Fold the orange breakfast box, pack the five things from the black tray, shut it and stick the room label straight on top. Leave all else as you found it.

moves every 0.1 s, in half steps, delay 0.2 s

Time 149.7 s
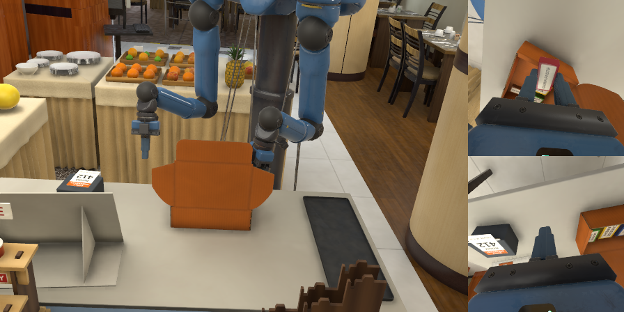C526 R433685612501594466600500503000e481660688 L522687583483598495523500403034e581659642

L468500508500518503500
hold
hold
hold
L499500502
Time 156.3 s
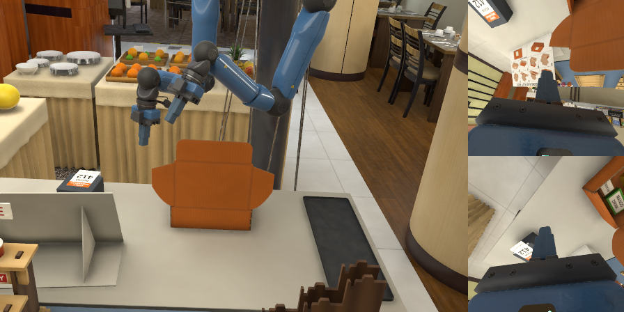C526 R432670610492599488582500443000e477631683 L461629564458580456581510442000e546626619

hold
hold
B500499501
B498496506
B496490515
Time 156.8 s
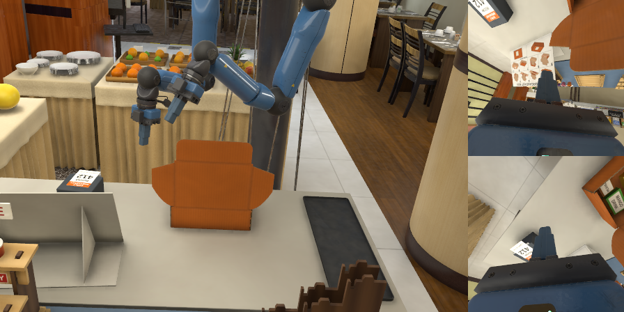C526 R432670610492599488582500443000e477630684 L461629564458580456581510442000e546626619

B494482525
B492476533
R495500503500500500500 B489471541
B488465549
B487461555
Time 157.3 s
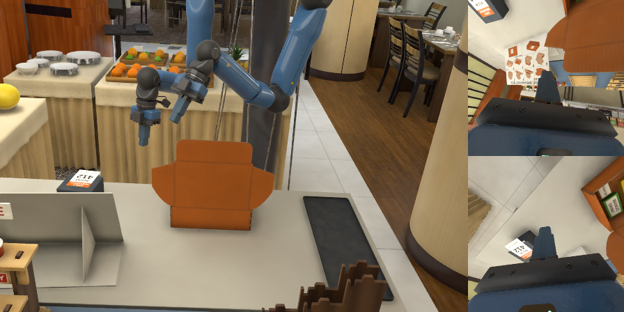C526 R432670608493599488588500452000e469630686 L465629565463580452586510451000e544626628

B487458559
B486456562
B486455564
B486455564
R499500502 B486456562
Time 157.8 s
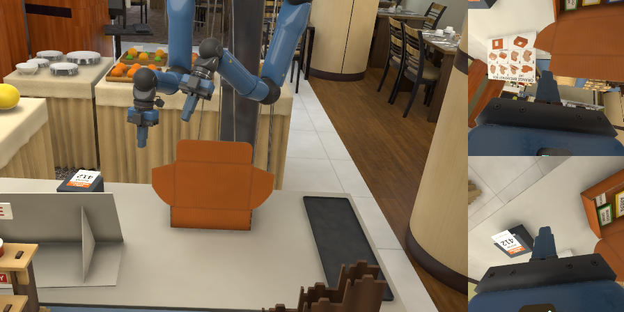C526 R432670603496599487596500473000e450630688 L474629570475580445595510472000e536626649

B486458559
B487461556
B488465551
B490470543
B492475535
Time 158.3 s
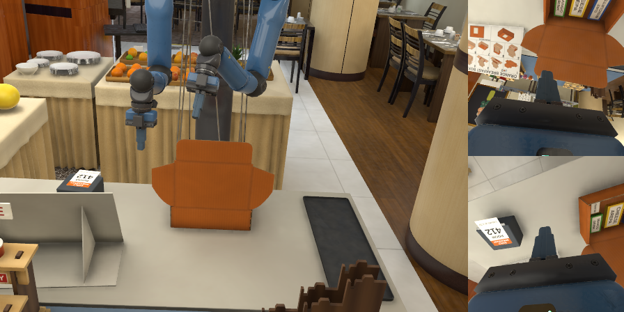C526 R433670600499599486600500493000e435630686 L480629575487580441599510492000e527626663

B493481527
B495488517
B498495508
hold
hold
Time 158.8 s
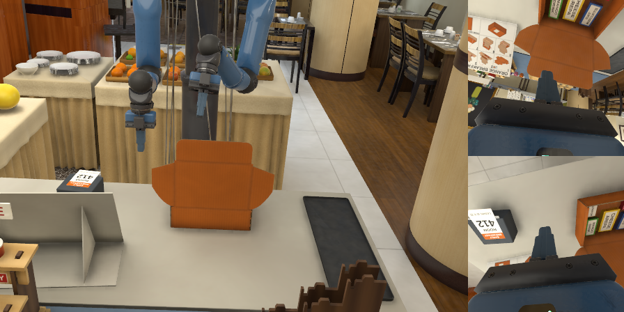C526 R433670598501599486600500504000e425630683 L483629578494580440600510502000e519626672

hold
hold
hold
hold
hold
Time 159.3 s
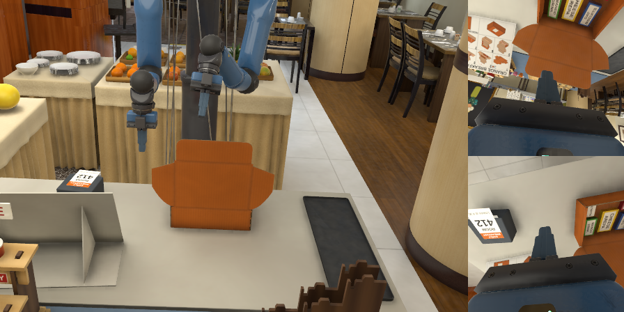C526 R434670597501599486600500504000e425630683 L484629578493580440599510502000e519626672

hold
hold
R503532503500502500500 L534502484512500494500
R502560504500504500500 L566504469526502490500
R502546501 L577506462530502488500
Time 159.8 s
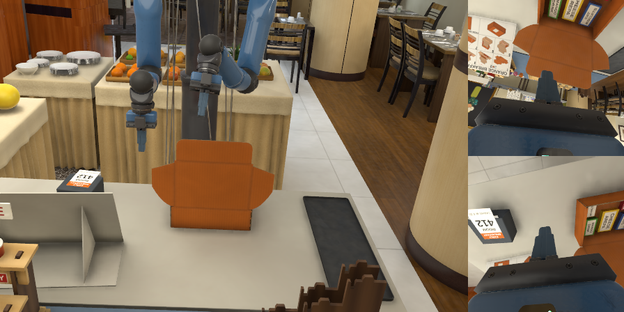C526 R434671597501599486600500504000e425630683 L485629578494580441600509502000e519626672

L573504464527500489500
L546502478518500494500
hold
hold
R499498504
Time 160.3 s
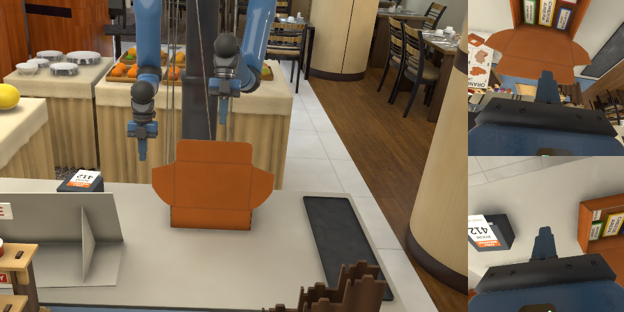C526 R434679598500599486600500502000e425630685 L501630569500592460600501502000e520620657

hold
hold
hold
hold
L500500500
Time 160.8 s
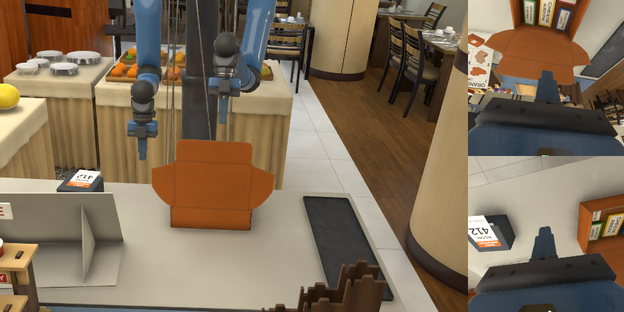C526 R434679598500599486600500502000e425630685 L501630570501591459600500502000e520620657

hold
hold
hold
R505494481495482496540 L494508457511500499500
R512486463493466492540 L488516416523500500500
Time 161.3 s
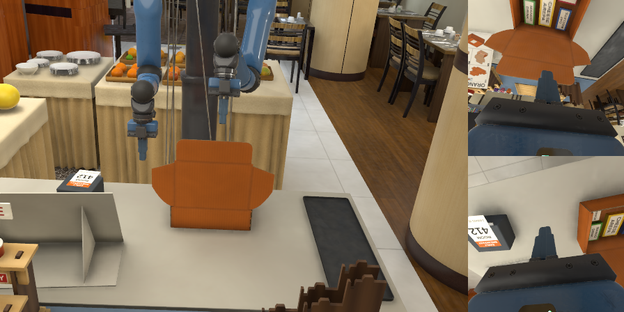C526 R434679598500599486600500502000e425630685 L501630570501591459600500502000e520620657

R514486454492460491540 L489524419523500500500
R514488454490460490540 L491532444516500500500
R516484459490460490532 L496526473
R515480463490460490500 L498514499
R515480466492460491500 L500510526
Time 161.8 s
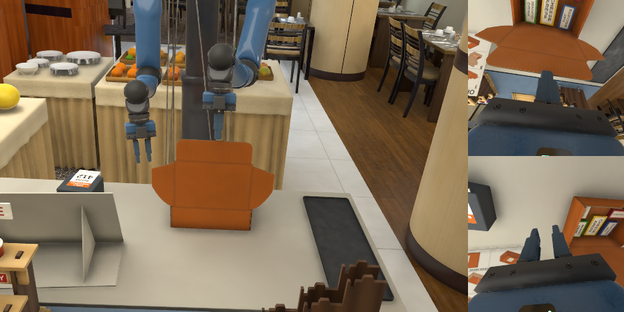C526 R437675586515597481592493538041e425630677 L498637553501597474600499502000e517609640

R515482463492460491500 L499516543
R514484457490460490500 L500520541
R512486456490460490500 L501524534
R514486457492462491500 L501528534
R516486459492462491500 L500532538
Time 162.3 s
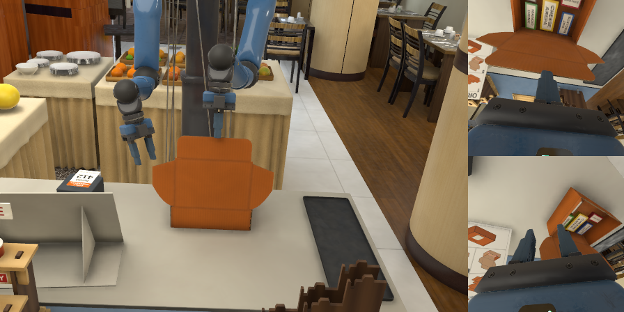C526 R441670576531593481570491571044e425629666 L498638562501596472600500502000e518614647

R516484459492460491500 L500542541
R513484459490460490500 L500554541
R513484459490460490500 L501570534
R514486457492460491500 L501574524
R513484459492460491500 L501574514
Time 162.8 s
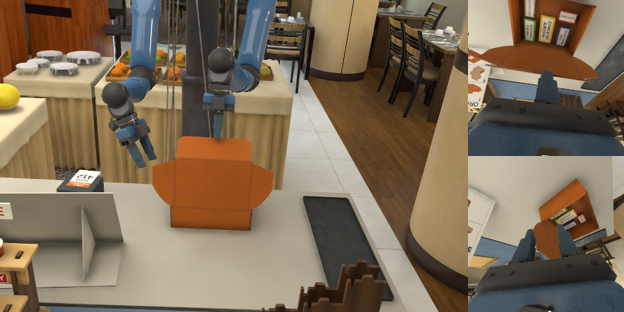C526 R445666566546588488537493592044e423625651 L497646572501596473600500502000e519621658

R513482462492462491500 L502570507
R512482463490462490500 L502550501
R511484468492464491500 L501524498
R506490479494478495500 L502480501
L509448505500504500540
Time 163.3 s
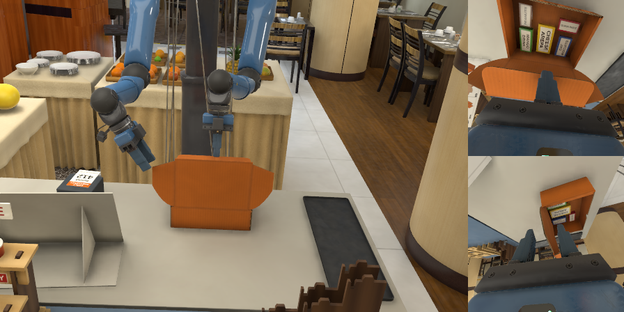C526 R448662556555584499504499600044e422619638 L497660574501596474600500502000e521623663

L548444511497526503540
R502500501500500500500 L590454516495548503540
L611460518493558505540
L615464516492560507540
L607478504492564507528
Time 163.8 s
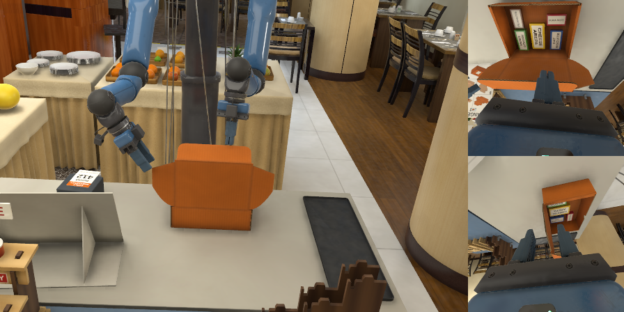C526 R448661554556583501497500600044e421616633 L513648577490595472596502472016e528625665

R498500499 L593494490491568508500
L571512470490570510500
L549530455488572511500
L536542447489568514500
L531546446490564512500
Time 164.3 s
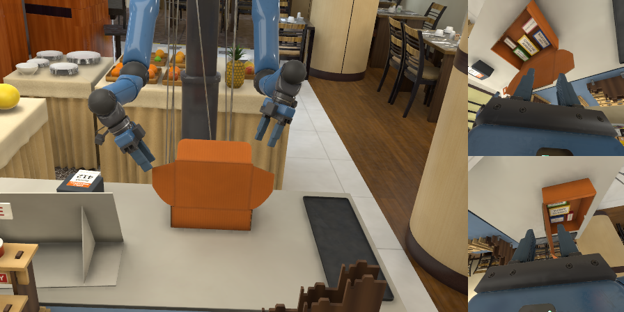C526 R448661554556583501498500600044e421616633 L535647573466591477564505424044e539623661

L526540452490554510500
L520532462491542508500
L515526469493536505500
L515524471493534505500
L512518479495526503500
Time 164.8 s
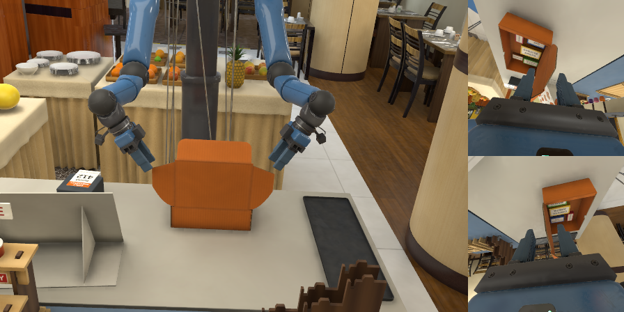C526 R448661554556583501498500600044e421616633 L542658560447585493517502402044e549610642

L505508491
hold
hold
L499498502500500500500
hold
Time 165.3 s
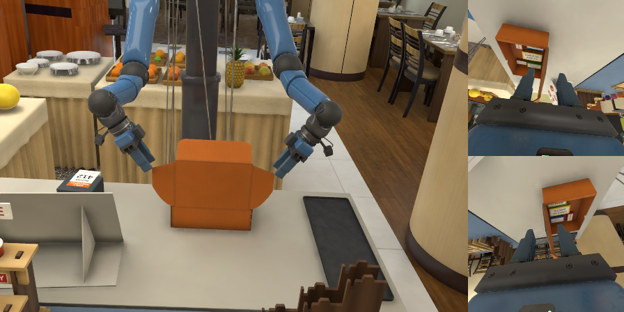C526 R448661554556583501498500600044e421616633 L544661556445583499502500400044e553600633

R504506501 L497506500
R518528499500498500500 L482528501500498500500
R533548501500498500476 L468548502500498500476
R536550501 L466552501
R530542501500500500460 L472542500500500500460
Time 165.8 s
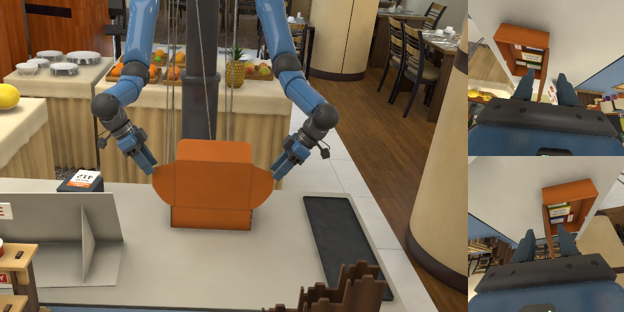C526 R451665554556583502497500600044e422616633 L541665557444583498503500400044e552600633

R516524500500500500460 L483524499500500500460
R506510502499500502463 L493510499500500500465
R502502501
R502500501500500500500
hold
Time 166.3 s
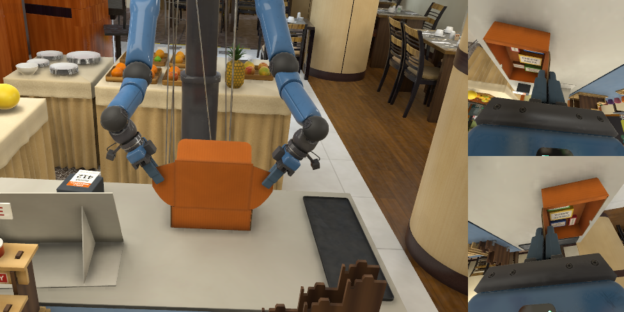C526 R456673554556583502496500600007e425616633 L536673556444583499503500400007e549599631

hold
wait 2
R501498508500520500500 L498500509500480500500
R502500517500540500500 L497500516500458500500
R504500524500554500500 L494500523498444499500
R507500526500564500500 L491500526498436499500
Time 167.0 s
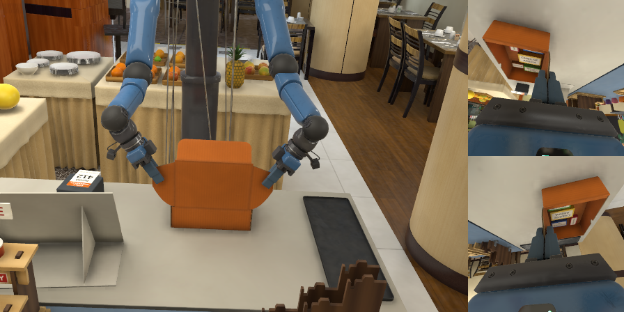C526 R456673555556583496507500600007e425620639 L536673557445583493513500401007e548608640

R511500527500572500500 L486500527500428500500
R515500525500578500500 L481500523500422500500
R520500524498580499500 L475500521497420500500
R522502523498578499500 L474502520494422501500
R525502520494574498500 L473502517493426502500
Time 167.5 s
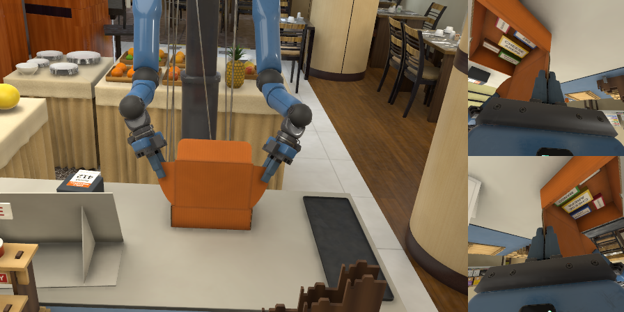C526 R459673561544583466561500579007e427628661 L534673563458583463566500425007e540623663

R525504517491570498500 L473504514493430502500
R525506517490566497500 L474504513489434501500
R523508516487558494500 L474508513485440503500
R519512518479546494500 L479510516478454505500
R511516522474532494500 L485514519472468503500
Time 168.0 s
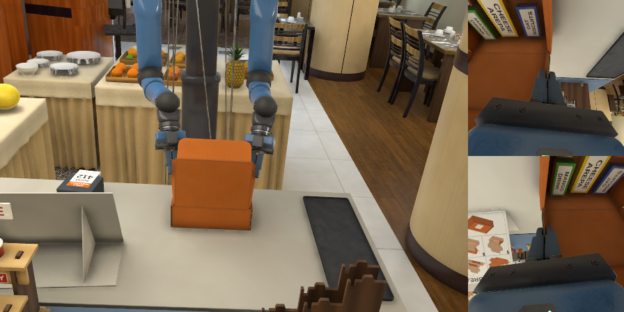C526 R465674567509578438599501516007e428630677 L527674569495578438600499491007e531630686

R505520525468518495500 L492520522466482501500
R501526527461508497500 L495524525460494498500
R500526526466500498500 L498524524464500499500
R501520518476496498500 L498518519474502500500
R498516512480498499500 L498514512480502496500
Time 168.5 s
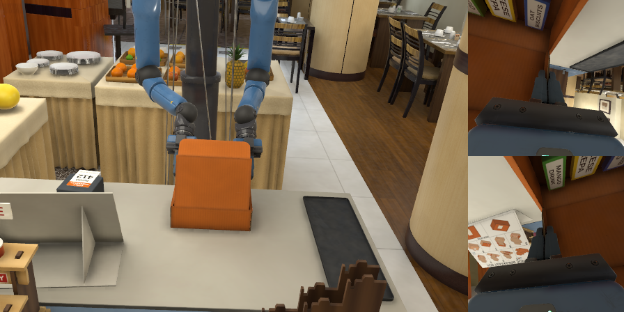C526 R467679573497555416600497495007e422630686 L524679575508555417599503512007e533630702

R500516510483498499500 L499514507481502498500
R500516510484498500500 L498514509483502499500
R500514510486498501500 L500512510486500499500
R498514509487498500500 L499510507487502497500
R498514506489498501500 L501512506490502497500
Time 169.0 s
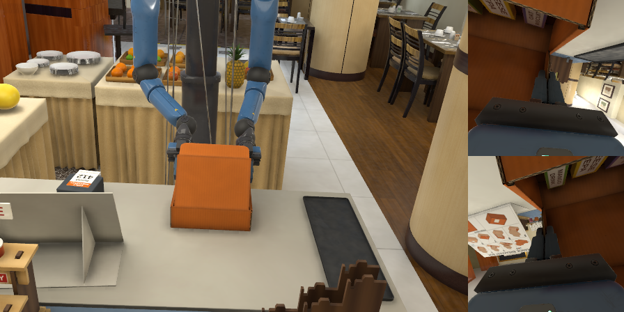C526 R467683576499537407600497498007e421630688 L524683578507537407599504509007e533630705

R498512506489498501500 L501512506490502497500
R499514507489498501500 L501514506490502497500
R501514506489498501500 L501514506491502498500
R501512506492498501500 L499512504491502498500
L500508503
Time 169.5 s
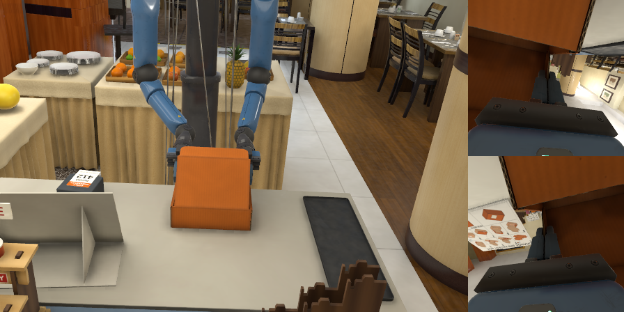C526 R467685578501525403600497500007e421630686 L524685580506525403600503507007e533630704

hold
hold
R500500500500500500500
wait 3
R500500500500500500517
hold
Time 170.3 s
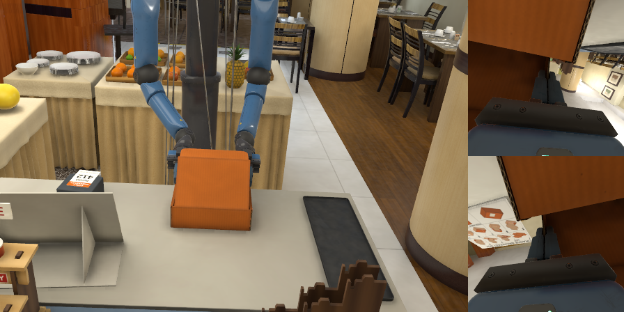C526 R467686578501522402600497501007e422630686 L525686580505522403600503506007e533630704

hold
hold
hold
hold
R499498504
R494488542502500501500
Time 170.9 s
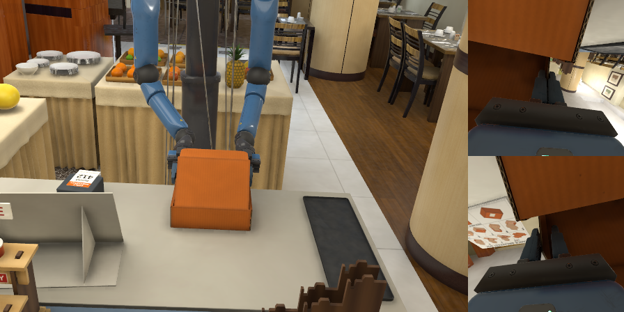C526 R467686578501522402600497501024e422630686 L525686580505522403600502506007e533630704

R488476578504500501476
R482472557514498501500
R474470513527498501500
R472470487534498502500
R475470483536498503500
